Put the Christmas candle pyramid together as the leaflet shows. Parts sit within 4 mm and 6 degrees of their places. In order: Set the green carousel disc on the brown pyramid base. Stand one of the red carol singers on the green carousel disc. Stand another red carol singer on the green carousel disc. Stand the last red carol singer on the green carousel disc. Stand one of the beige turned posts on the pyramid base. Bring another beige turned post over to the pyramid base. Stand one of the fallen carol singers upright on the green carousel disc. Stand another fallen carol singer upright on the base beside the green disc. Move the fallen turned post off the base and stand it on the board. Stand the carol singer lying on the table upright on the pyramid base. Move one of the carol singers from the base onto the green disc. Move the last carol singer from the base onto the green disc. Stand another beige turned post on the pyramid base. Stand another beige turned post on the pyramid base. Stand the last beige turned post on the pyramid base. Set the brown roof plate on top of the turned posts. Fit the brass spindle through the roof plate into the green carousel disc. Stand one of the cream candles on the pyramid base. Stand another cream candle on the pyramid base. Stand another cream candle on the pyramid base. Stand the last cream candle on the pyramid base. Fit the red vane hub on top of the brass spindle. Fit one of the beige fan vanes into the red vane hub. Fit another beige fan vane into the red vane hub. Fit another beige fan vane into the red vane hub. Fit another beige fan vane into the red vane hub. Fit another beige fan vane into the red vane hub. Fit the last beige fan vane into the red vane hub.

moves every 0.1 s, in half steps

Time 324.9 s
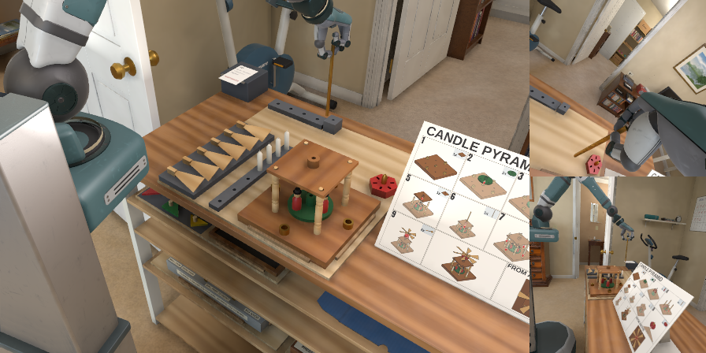C539 R538624503508600504579491560000t518534607i519552609m507545563e459520442

R478474392497514500500
R478478392499514499500
R477488393499514499500
R479500400497514500500
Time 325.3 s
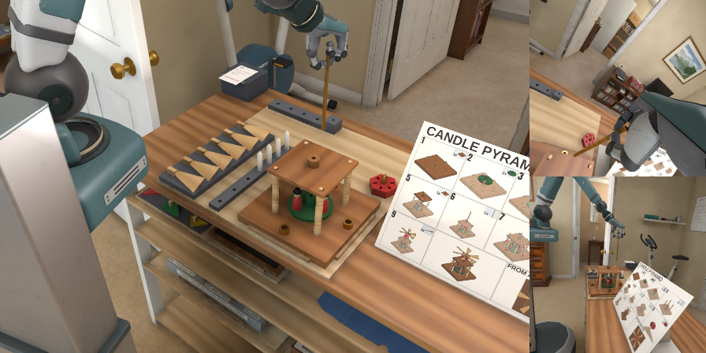C539 R533621482510599503585490552000t518534607i519552609m507545563e450512431

R485518423499512501500
R493532449499508501500
R499532475
R501524490500502500500
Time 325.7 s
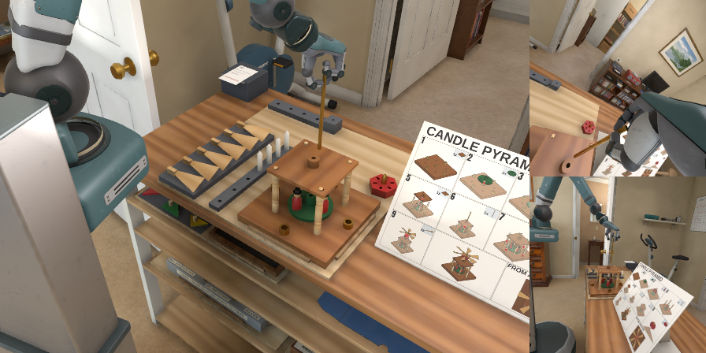C539 R531626473510600502587491548000t518534607i519552609m507545563e449511428

R501512496
Rt499502498i502493495
hold
hold
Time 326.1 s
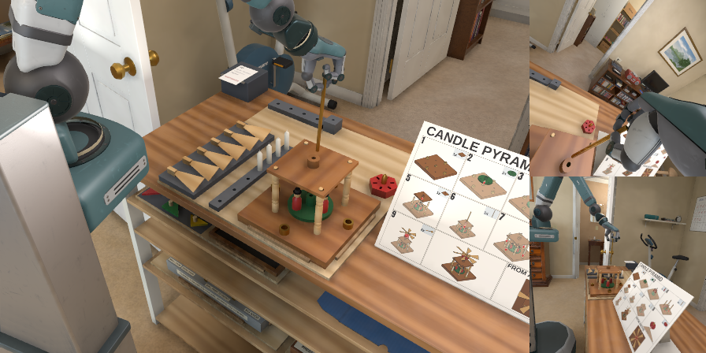C539 R531627473510599502587490548000t517534606i521552608m507545563e450512428

hold
R500500500
hold
hold
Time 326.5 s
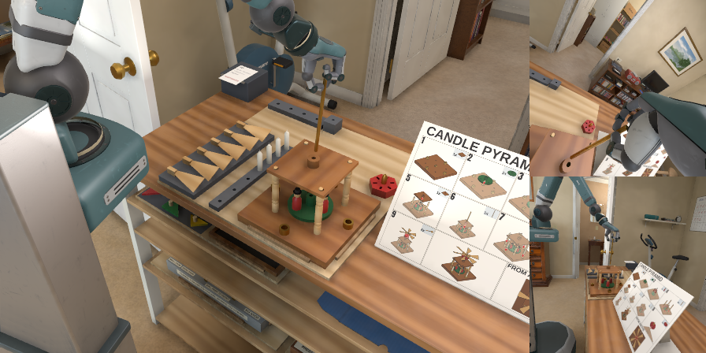C539 R531627473510599502587490548000t517534606i521552608m507545563e450512428

R497502500498494490500
R494502500497488483500
R494502500497490486500
R496500502498496493500
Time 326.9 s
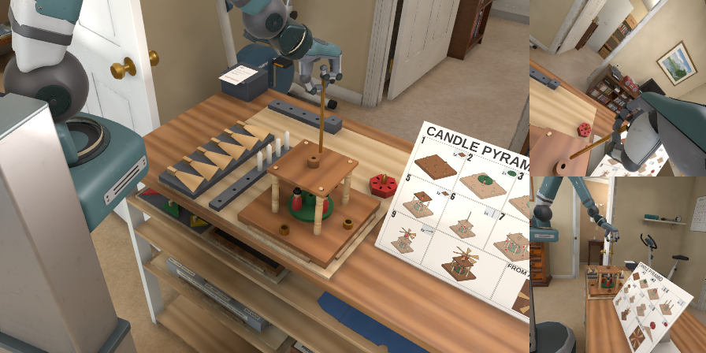C539 R531627473518598501583484553000t517534606i521552608m507545563e450512428

R499502501500498497500
R500500500
hold
hold
hold
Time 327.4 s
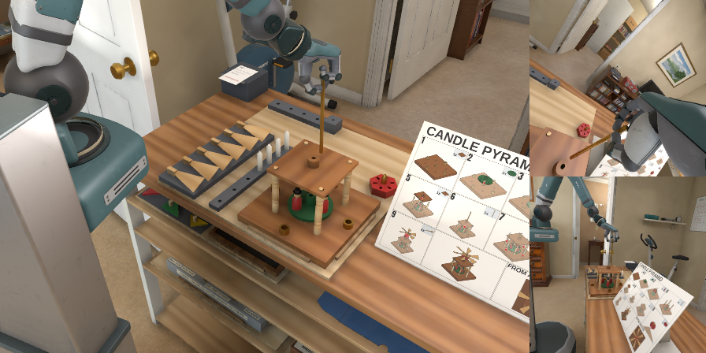C539 R531628473519598501583483553000t517534606i521552608m507545563e450512428

R493502496
R484504491
R478504488501500499500
R480504489
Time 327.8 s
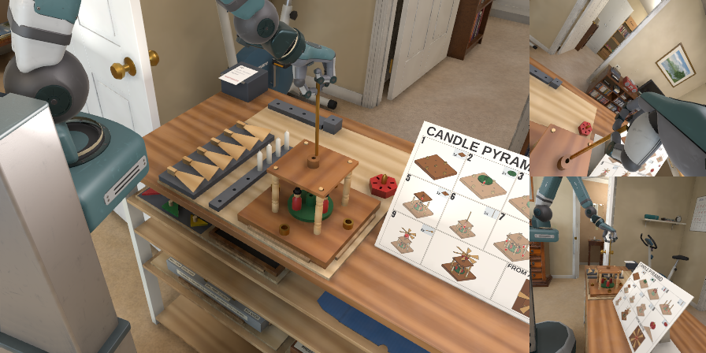C539 R528628471520598502583482553000t517534606i521552608m507545563e449511428

R489506495t501502499
R497510497
R500510500
R500508500
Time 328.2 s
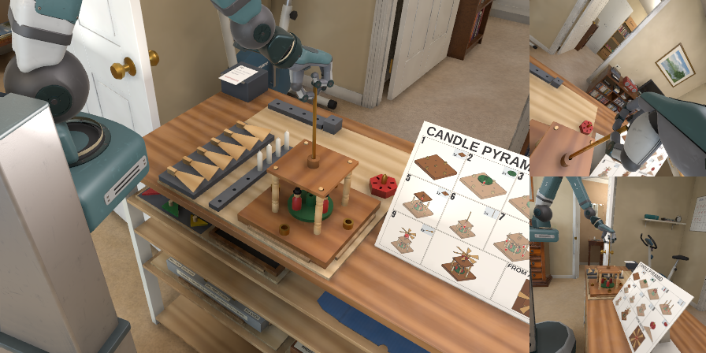C539 R527630470520598502583482553000t517534607i521552608m507545563e449511428

R499506499
R500504500
R500502500
R500502500
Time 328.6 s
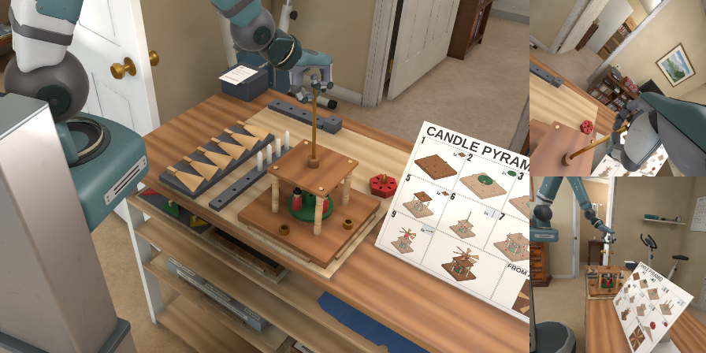C539 R527631470520598502583482553000t517534607i521552608m507545563e450512428

hold
hold
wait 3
R500518500
R500538500t502502498
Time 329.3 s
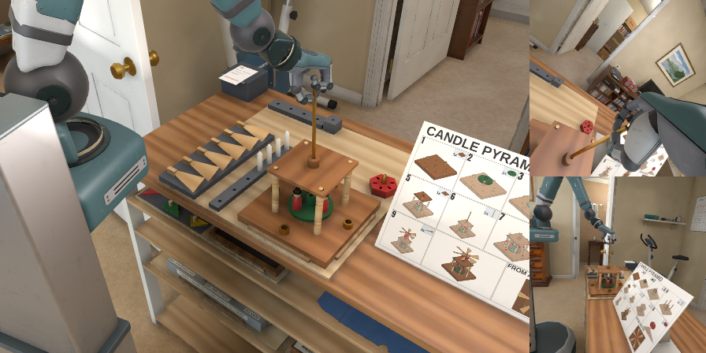C539 R527632470520598502583482553000t517534607i521552608m507545563e451512429

R500558500
R500564500
R500568500499498499500
R500568500
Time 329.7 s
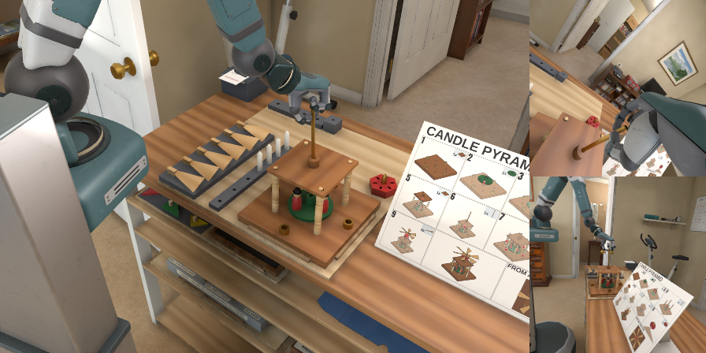C539 R527645470520598501583483554000t519534607i521552608m507545563e461518434

R500562500
R500550500
R499534499
R497522500
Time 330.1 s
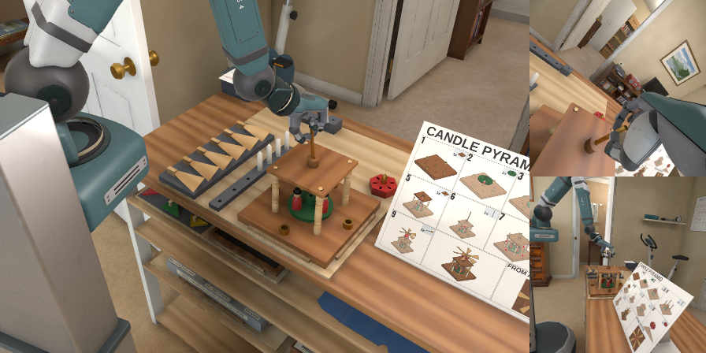C539 R527656470520598501582483554000t519534607i521552608m507545563e470525438

R499512501
R500508500
R500506500499500501500
R500506500
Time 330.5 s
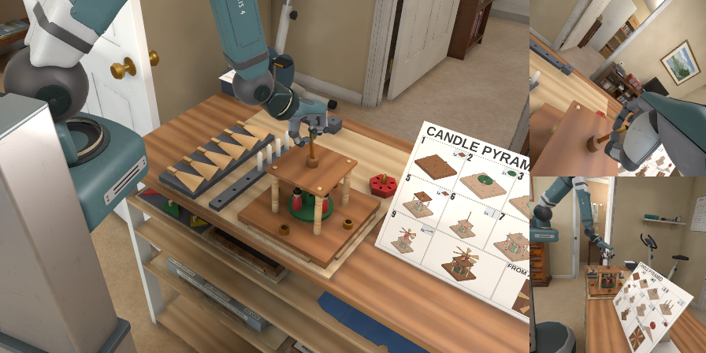C539 R527658470520598501582483554000t519534607i521552608m507545563e471527439

R500506500
hold
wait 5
R500502500
R500498500
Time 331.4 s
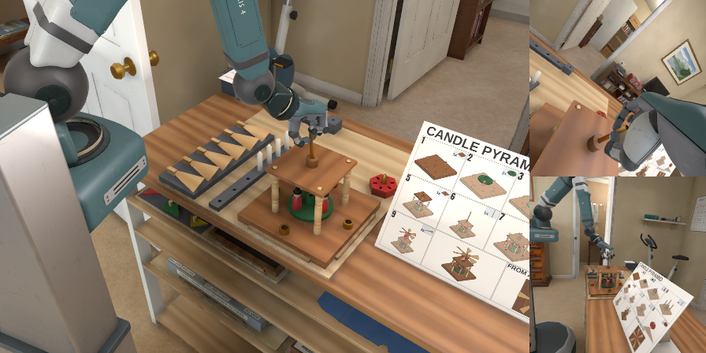C539 R526658470520598501582483554000t520534607i521552608m507545563e471527439

R501496499
R501492499
hold
hold
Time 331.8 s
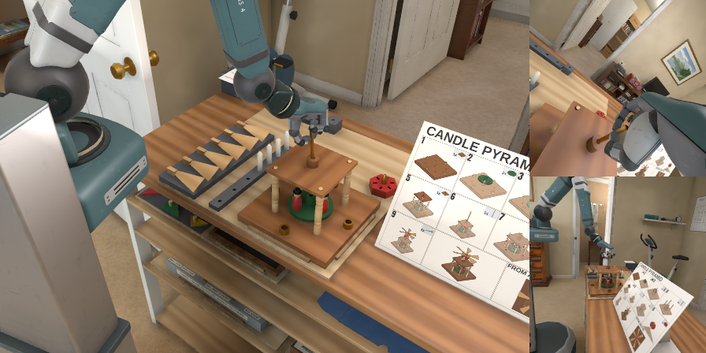C539 R527657470520598501582483554000t520534607i521552608m507545563e470526438

hold
R501502501
R503504500
R503504500
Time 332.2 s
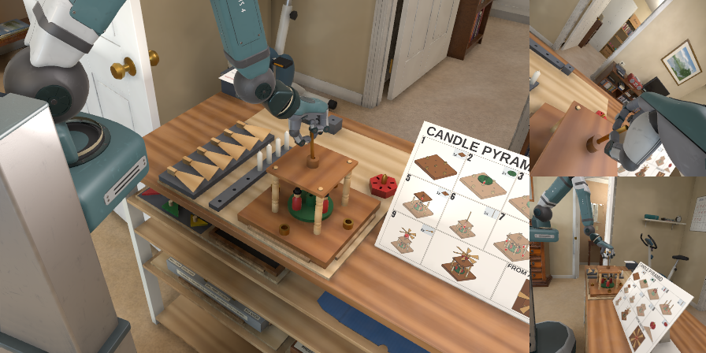C539 R527657470520598501582483554000t520534607i521552608m507545563e471526439

R500504500
R500504500
R500506500
R500506500
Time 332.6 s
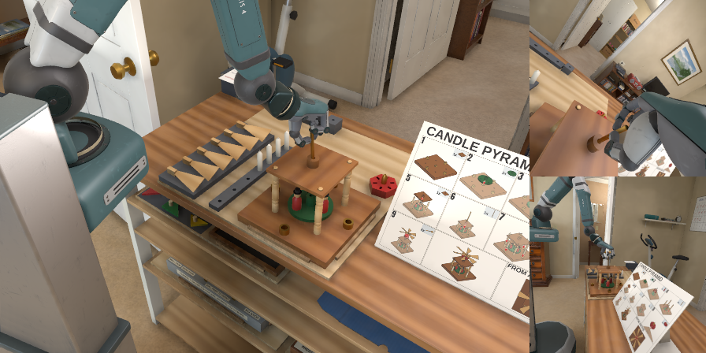C539 R527658470520598501582483554000t520534607i521552608m507545563e471527439

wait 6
R500502500
R500500500
R500496500
R500492500
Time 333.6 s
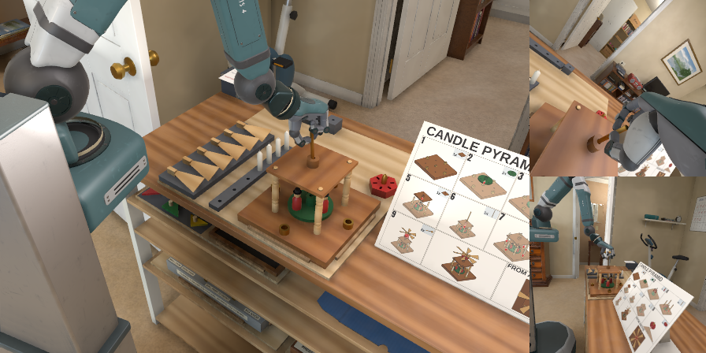C539 R527657470519598501582483554000t520534607i521552608m507545563e471526439

hold
hold
hold
R497502500
R494504500
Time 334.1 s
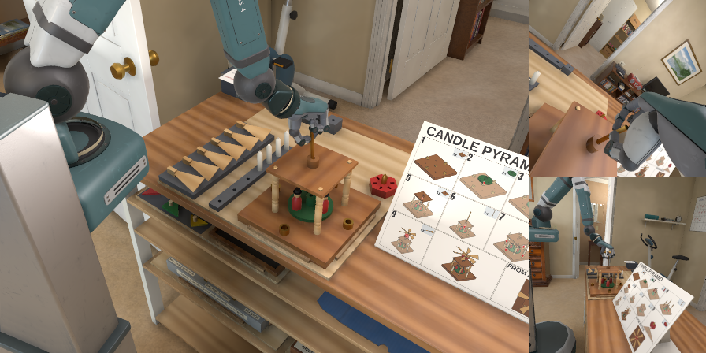C539 R527657470520598501582483554000t519534607i521552608m507545563e470526439

R496506499
R499506499
R500504500
R500506500
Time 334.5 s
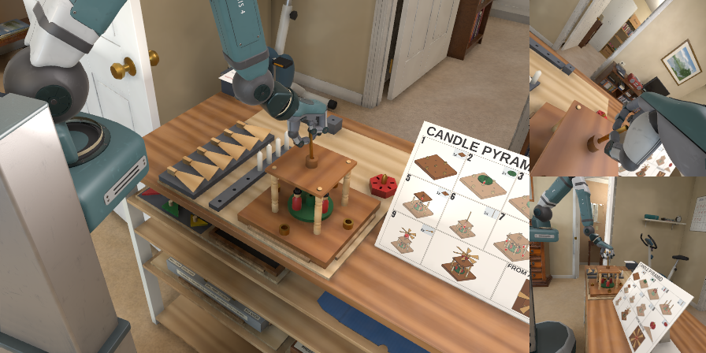C539 R526658470520598501582483554000t519534607i521552608m507545563e471527439

hold
hold
hold
R500506500
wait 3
R500502500
R500498500
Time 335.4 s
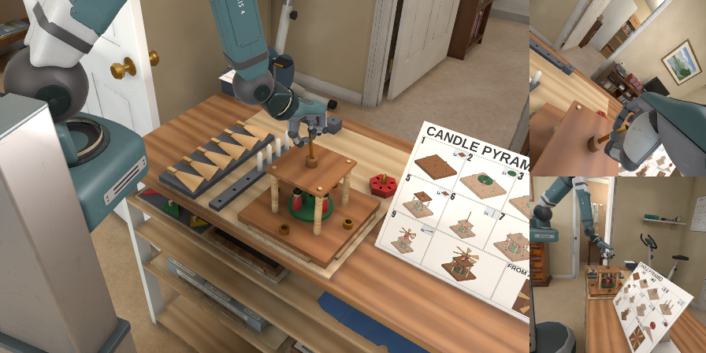C539 R526658470519598501582483554000t520534607i521552608m507545563e471527439

R500496500
R500492500
hold
hold
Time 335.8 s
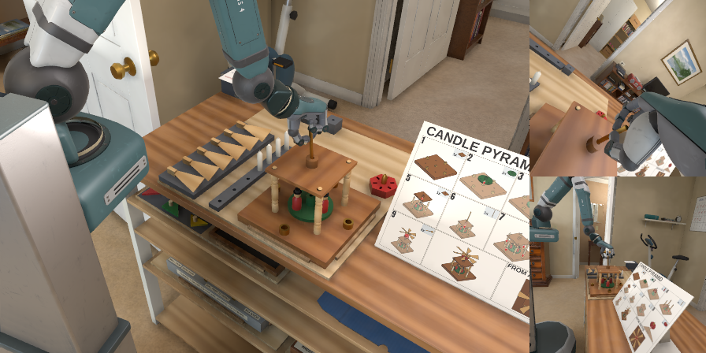C539 R526657470520598501582483554000t520534607i521552608m507545563e470526439

hold
R501502501
R503504503t499503498i499494497
R503504503
R501504501
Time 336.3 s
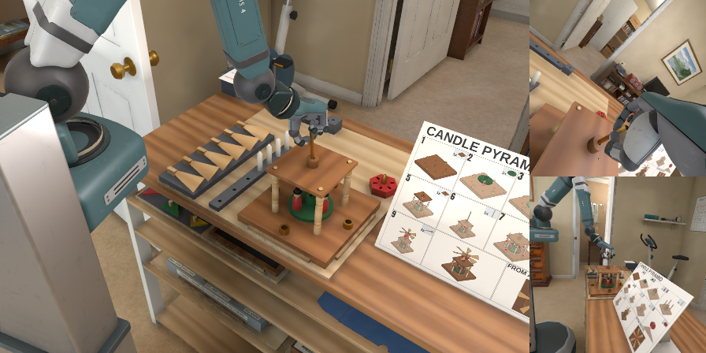C539 R527658471519598501582483554000t519534607i520552608m507545563e471526439

R500506500
hold
R500506500
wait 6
R500504500
R500500500
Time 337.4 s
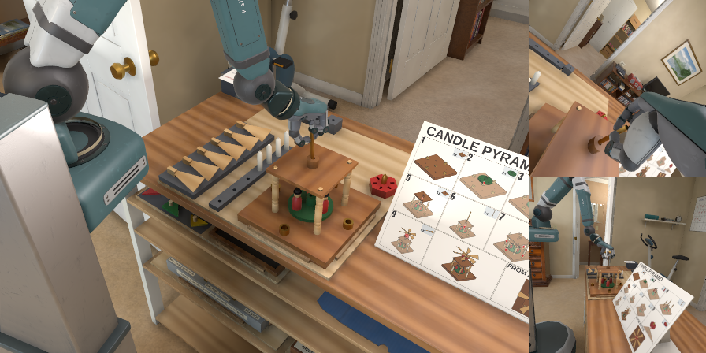C539 R527658471519598501582483554000t519534607i520552608m507545563e471527439

R500496500
R500494500t499502498i500495496
hold
Ri501495496
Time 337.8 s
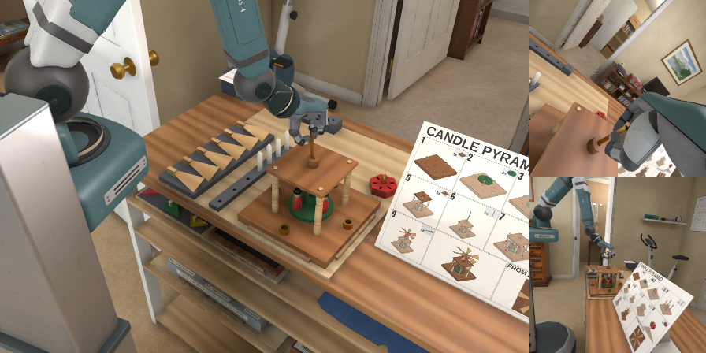C539 R527657471519598501582483554000t519534607i519552608m507545563e470526439

Rt499501498i501495497
R501498499
Rm500500501
R498500496
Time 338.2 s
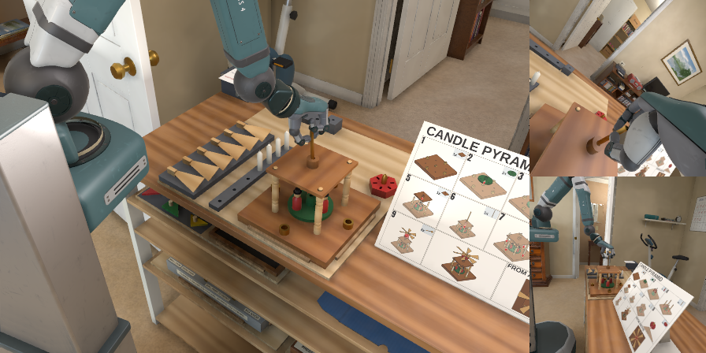C539 R527657471519598501582483554000t519533607i519552608m507545563e470526439

R498504496
R498506496
R500506497
R501506499
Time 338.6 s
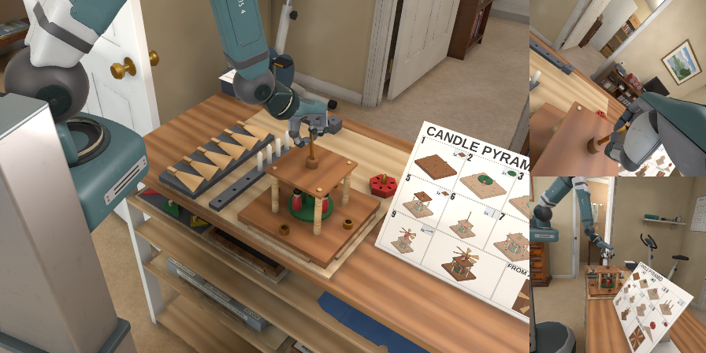C539 R526658470520598501582483554000t518533607i519552608m507545563e471526439

R500506500
R500506500t499503498
R500508500i501494496
hold
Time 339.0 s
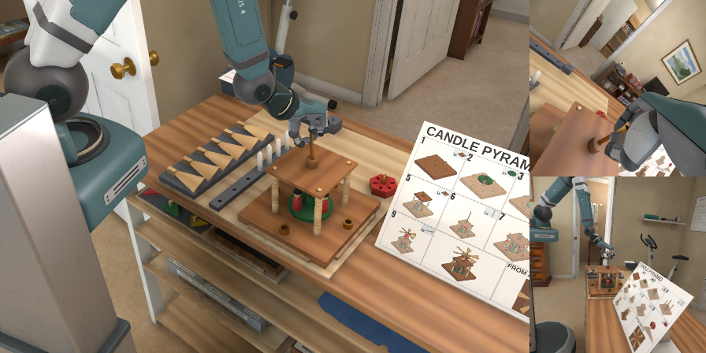C539 R526658470520598501582483554000t518534606i519552608m507545563e471527439

Rt499503498m500499500
R501506499
hold
hold
R501494499
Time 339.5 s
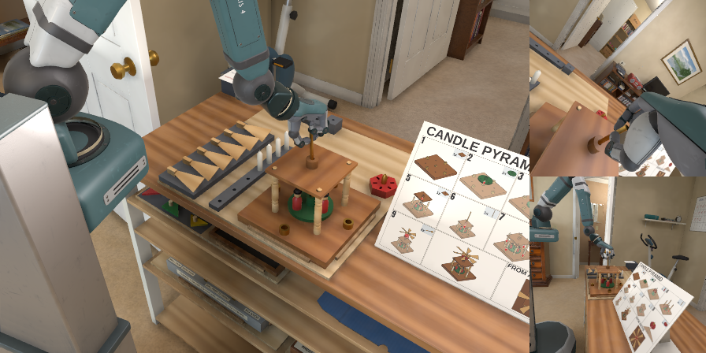C539 R526658470519598501583483554000t518534607i519552608m507545563e471527439

R501482499
R501468499t498502498i501494496m500501500
R499458499t498501498i501495497m500500501
R499452499
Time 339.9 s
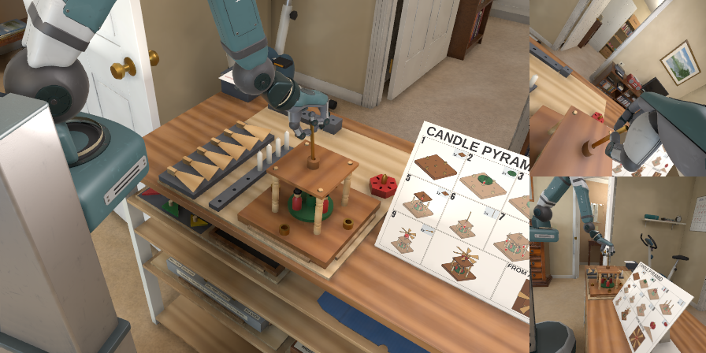C539 R526651470520598501582483554000t518533607i519552608m507545563e467523437

R500450500
R500448500t499503498i501495496
R500446500i501494496
R500446500
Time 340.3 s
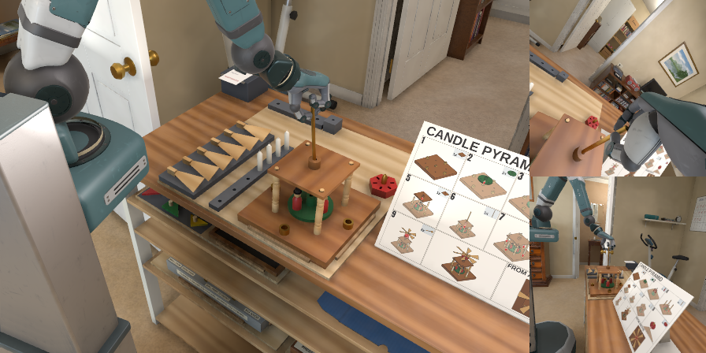C539 R526640470520598501582483554000t517534607i519552608m507544563e458516432

R501448499m500501500
R501452499
R501458499
R500462500
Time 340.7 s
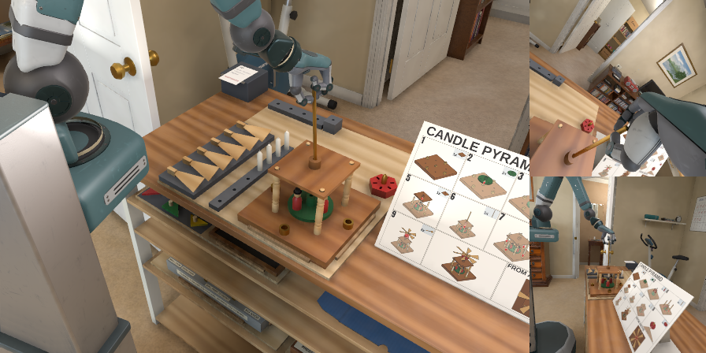C539 R526631470520598501582483554000t517534607i519552608m507545563e450512428

R500468500
R500482500
hold
hold
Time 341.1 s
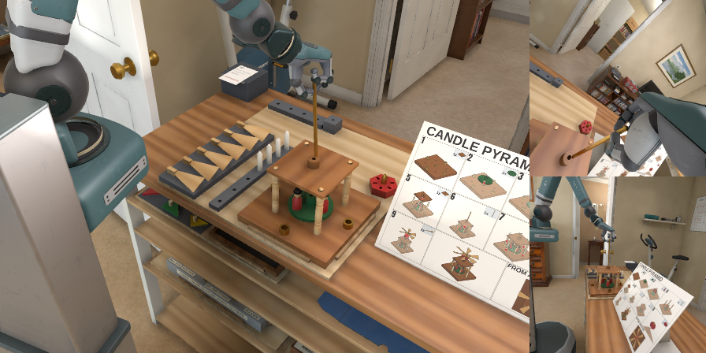C539 R526628470520598501582483554000t517534607i519552608m507545563e447510427

hold
hold
hold
R506498503
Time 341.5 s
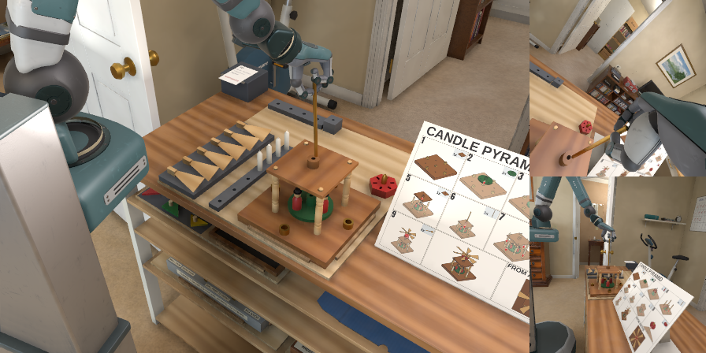C539 R526628470520598501582483554000t517534607i519552608m507545563e447510427

R512498508
R514498511
R514498511
R514498511
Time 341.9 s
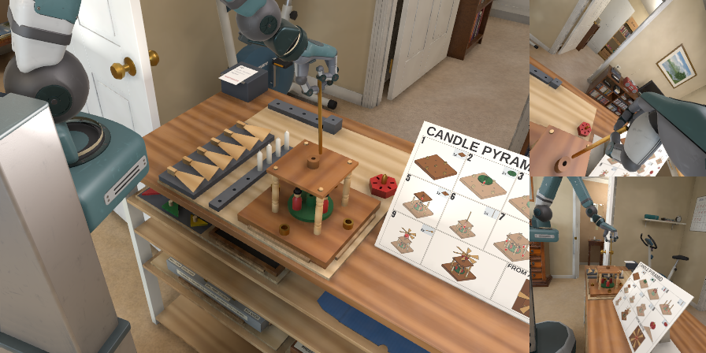C539 R530627472519598501582483554000t517534607i519552608m507545563e449511428

R512498508
R506498505
R503498503
hold
hold
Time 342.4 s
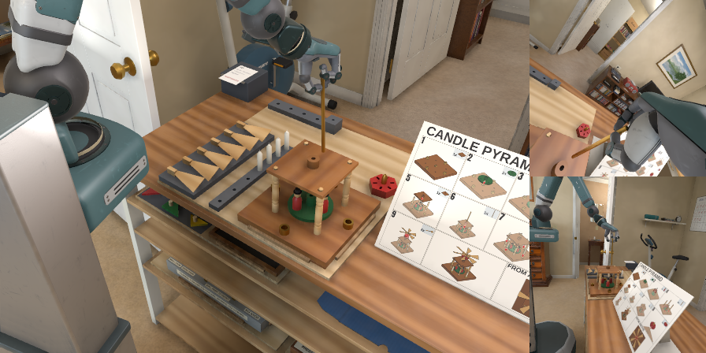C539 R531627473519598501582483554000t517534607i519552608m507545563e450512428

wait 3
R494502497500500500500
R489504495
R484504491501502501500
R483504489
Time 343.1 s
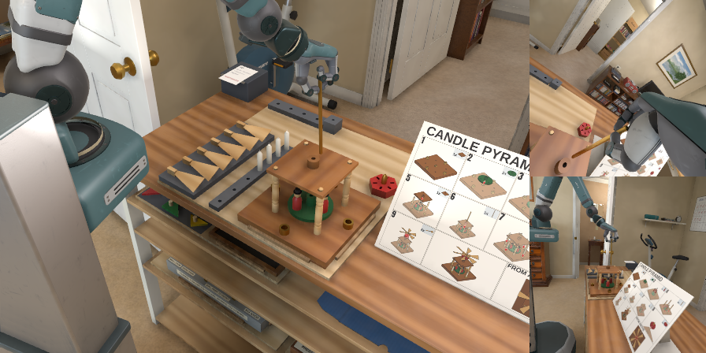C539 R529628472519598501583483554000t517534607i519552608m507545563e449511428

R483504489501502501500
R486504492501502501500
R491506495
R497510497
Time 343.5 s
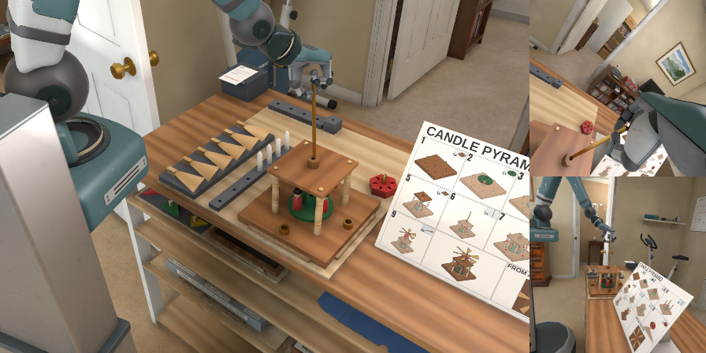C539 R526629470518598502583483552000t517534607i519552608m507545563e448511427

R500510500
R500508500
R500504500
R500504500
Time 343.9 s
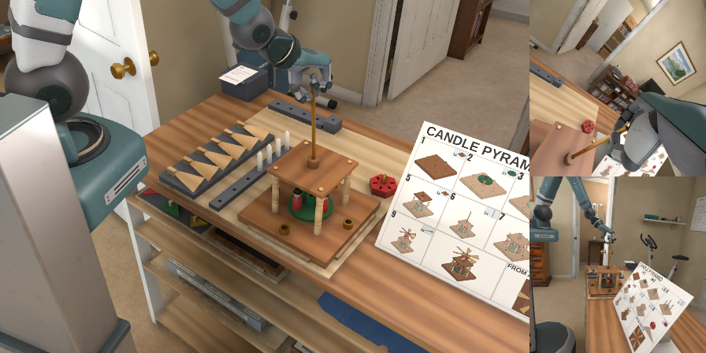C539 R526631470518598502584483552000t517534607i519552608m507545563e449511428

hold
R500502500
hold
hold
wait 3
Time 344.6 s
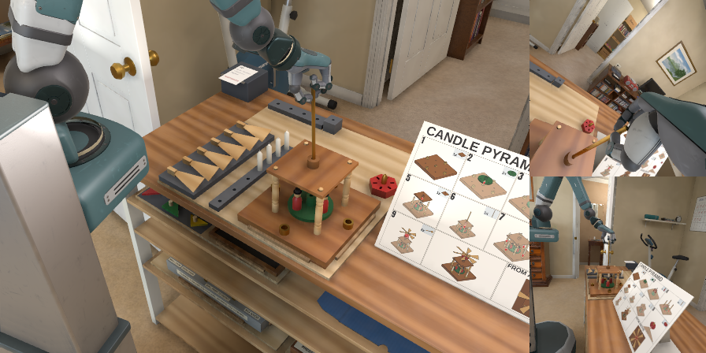C539 R526631470518598502584483552000t517534607i519552608m507545563e450511428

R500518500
R500538500
R501558501
R501566501
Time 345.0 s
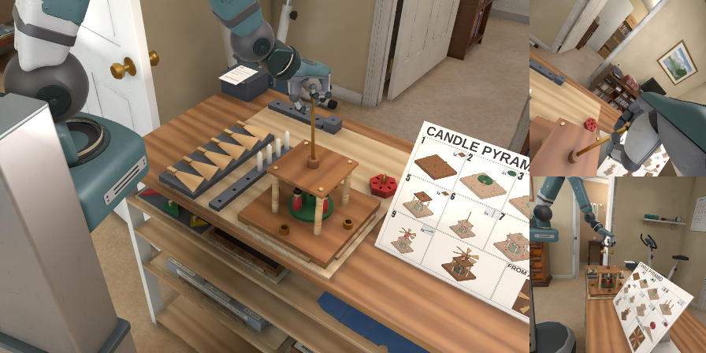C539 R526638470518598502584484552000t517534607i519552608m507545563e455514431

R500570500
R500568500
R500560500
R500550500
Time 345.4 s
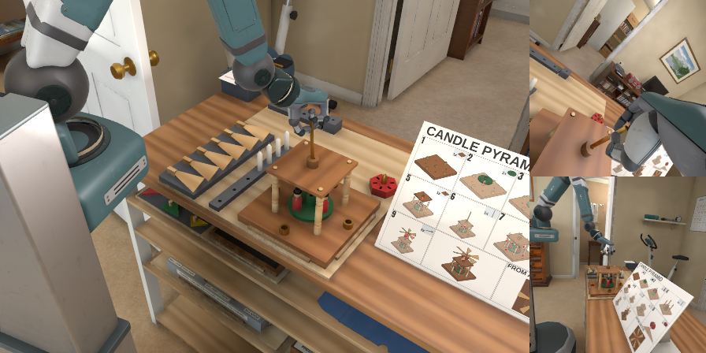C539 R526652470518598502584484552000t517534607i519552608m507545563e466522437

R499534501t499502498
R497522500t499500499i501496498m500499501
R500512500t500500499i501497498m500499502
R500508500i501496498m500499503
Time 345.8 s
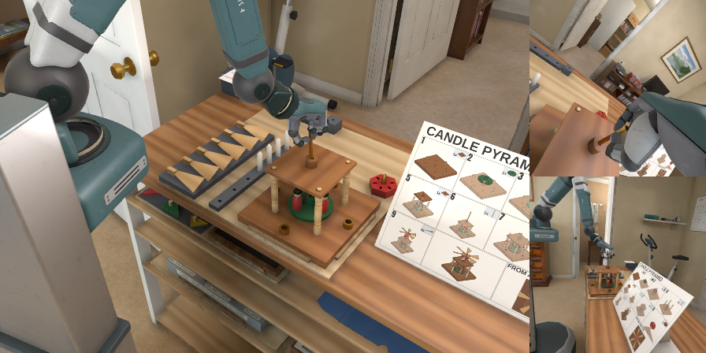C539 R526658470518598502583483552000t517533607i519552608m507545563e470526439

R500506500500500503500t500502498i501496497
hold
R500506500t499503498m500500501
R501506499500500500500i500495497m500500499
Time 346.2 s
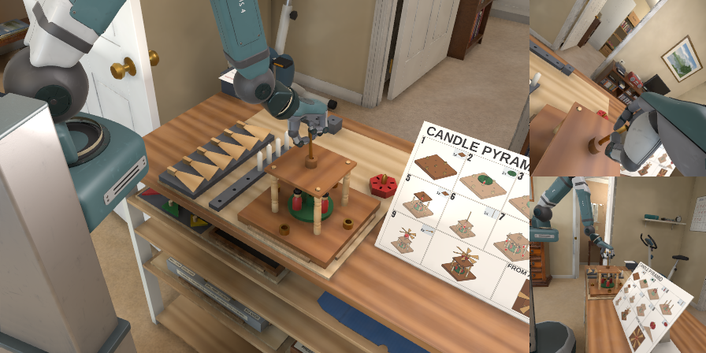C539 R526658471517598502584484552000t518533606i520552608m506544564e471526439

Rt499503498
R500506497i501494497m500500499
hold
hold
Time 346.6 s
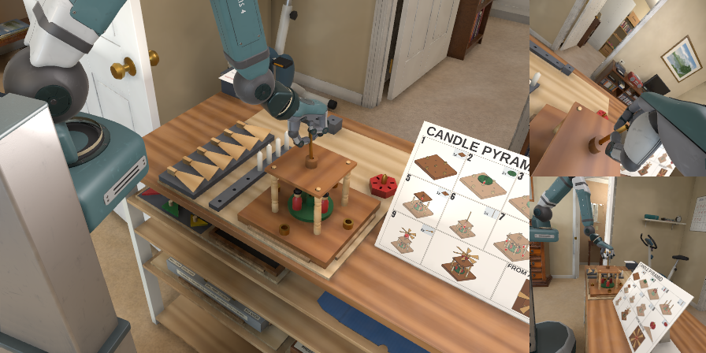C539 R526658470518598502584484552000t518534606i519552608m506545563e471527439

hold
hold
R500502500
R500498500
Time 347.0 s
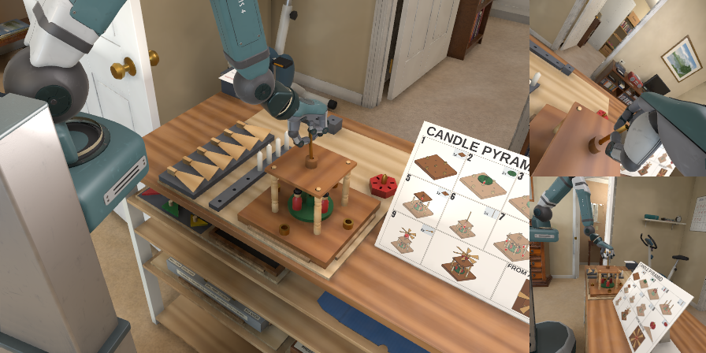C539 R526658470517598502584484552000t518534606i519552608m506545563e471526439

R500496500
R500492500
hold
hold
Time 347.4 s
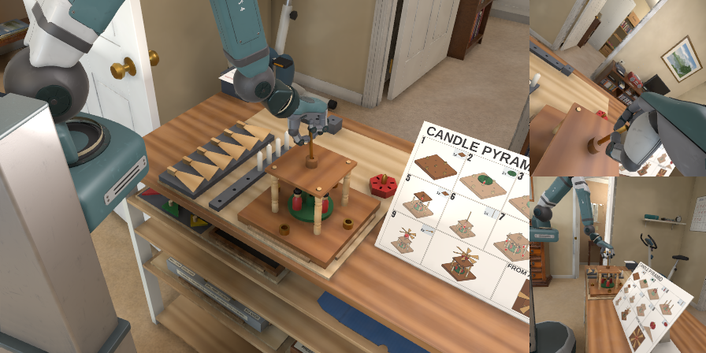C539 R526657470517598502584484552000t517534606i519552608m506545563e470526439

hold
R503502500
R504502498
R504504498
